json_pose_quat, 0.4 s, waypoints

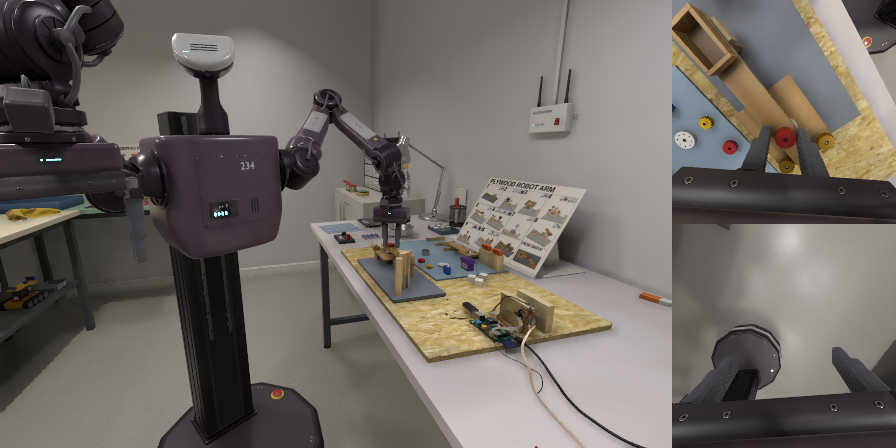R 426 -323 298, 0 0 -100, 0 -100 0, 110. L 202 493 92, 0 1 -100, -95 -31 0, 30. Base. Camera 847 -339 410, -72 66 -23, 68 73 -3
{"right": {"position": [0.426, -0.323, 0.298], "rotation": [0.000, -1.000, 0.000, 0.001], "gripper": 0.110}, "left": {"position": [0.202, 0.493, 0.092], "rotation": [0.002, -0.809, 0.588, 0.002], "gripper": 0.030}, "base": [0.000, 0.000, 0.000]}

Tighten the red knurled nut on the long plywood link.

{"right": {"position": [0.425, -0.323, 0.298], "rotation": [0.001, -1.000, 0.000, 0.000]}, "left": {"position": [0.201, 0.493, 0.092], "rotation": [0.001, -0.888, 0.460, 0.002]}}
